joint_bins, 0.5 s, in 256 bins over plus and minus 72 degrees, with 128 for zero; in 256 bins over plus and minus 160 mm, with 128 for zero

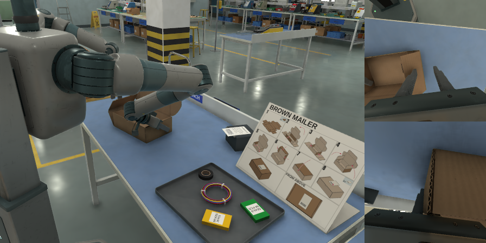R joints 79 15 -125 114 -161 92 -50, 612 -78 30, 77 -13 -63, 18 98 0, 9. L joints 103 41 -122 102 96 -64 47, 605 249 129, 0 -3 -100, 18 98 -3, 56. Torso joints 754. Base. Camera -416 -827 684, 76 48 -43, 54 -84 1

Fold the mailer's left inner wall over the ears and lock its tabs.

128 128 128 128 128 128 128 15 125 117 129 130 124 130 141 129 128 128 128 128
